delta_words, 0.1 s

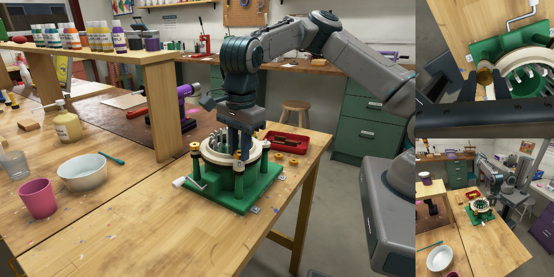R 63 295 510, 0 100 0, -63 0 78, 26. Camera 1312, -2 44 90, 100 4 0

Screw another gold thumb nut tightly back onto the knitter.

R down 3 near 1 tipaway 0 close 25
